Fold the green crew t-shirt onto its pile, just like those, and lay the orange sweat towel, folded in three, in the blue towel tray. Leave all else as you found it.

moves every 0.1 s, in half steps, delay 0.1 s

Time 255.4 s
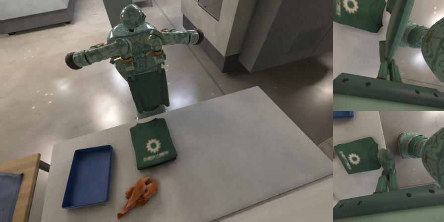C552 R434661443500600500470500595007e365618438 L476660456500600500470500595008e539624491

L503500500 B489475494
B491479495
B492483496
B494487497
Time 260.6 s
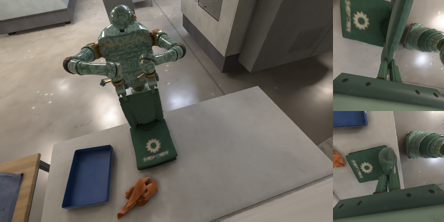C552 R424674411500600500471500596007e358625438 L467674424499600500471500596008e510639479

R510528467 L510528467
R510534467 L510534467
R510534467 L510534467
R510534467 L510534467499500499500
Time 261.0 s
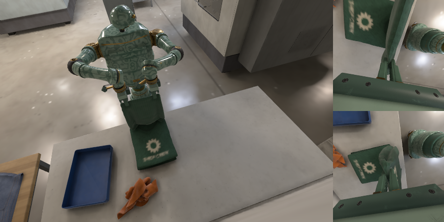C552 R427679404500600500471500596007e363628438 L469679417499600500471500596008e506643476

R510532467 L508534469
R510532467 L510532467
R510530470 L510532470
R506520483 L506520483
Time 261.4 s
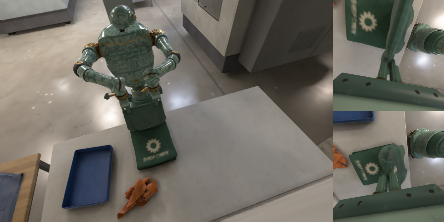C552 R429687396500600500471500596007e369633437 L471686409500600500471500596008e501648473

hold
R499498501 L499496501500500500500
hold
hold
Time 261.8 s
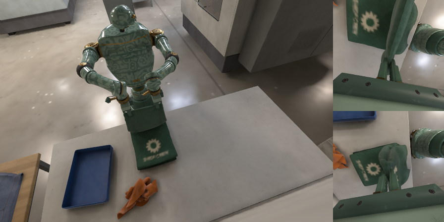C552 R430689394500600500471500596007e372635437 L472689407500600500471500596008e499650473

L501500501
hold
hold
L499498501
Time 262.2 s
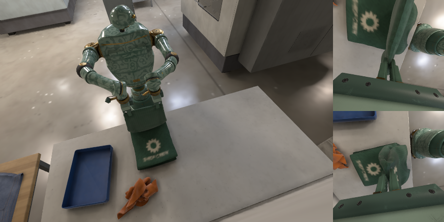C552 R430690394500600500471500596007e371635437 L472689407500600500471500596008e499650473

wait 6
R500498503 L500498503
R499498504 L499498504 B501500500
R499498507 L499498507 B503500500
R499498507 L497500509 B504500500
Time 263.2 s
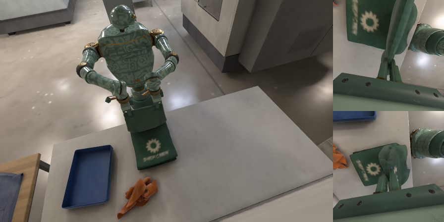C552 R430689394500600500471500596007e371635437 L472689407500600500471500596008e499649473

R497498509 L497500509 B504500500
R497498511 L497498511 B505500500
R494498514 L497496514 B506499500
R494500514 L494498514 B507499501
